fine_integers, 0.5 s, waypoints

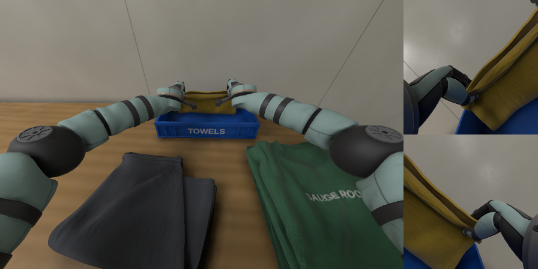R 883 -124 119, 66 -1 -75, 75 -2 66, 5, tips 10 29 104, 18 46 106, 4 48 106. L 877 90 111, 66 -2 -75, -75 1 -66, 5, tips 13 -32 103, 17 -49 106, 3 -48 106. Base. Head 0 18. Camera 289 0 373, 77 0 -64, 0 -100 0
88275,-12389,11940,18198,17826,6723,494,1040,2931,10429,1790,4618,10612,356,4752,10621,87746,8952,11120,-17919,18237,-6890,454,1267,-3165,10350,1750,-4917,10582,301,-4841,10574,0,0,0,23,3147

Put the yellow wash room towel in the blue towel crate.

82908,-12310,8595,20148,19751,4043,0,1578,5925,8964,1576,2470,9518,409,3545,10005,82733,9071,8121,-19811,20217,-4171,0,1673,-5887,8983,1628,-2875,9617,350,-3785,9991,-18,-11,-1,29,3148
